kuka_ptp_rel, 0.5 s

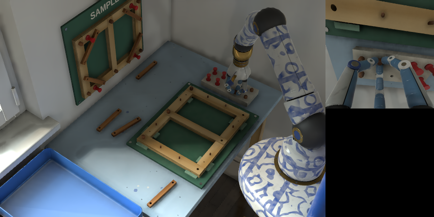R joints 29 51 -13 94 17 36 -28, 452 -308 27, 0 0 -100, 92 -38 0, 9, tips 0 -12 146, 11 7 146, -10 6 146. Torso joints 549. Base. Camera -116 966 1352, 41 -55 -72, -80 -59 0

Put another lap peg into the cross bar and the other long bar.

PTP_REL {A1 -2.00, A2 -5.49, A3 -0.89, A4 4.29, A5 -0.81, A6 1.22, A7 1.32}
GRIP(0.0)
SET_index({index_x 0.2, index_y 0.5, index_z 1.1})
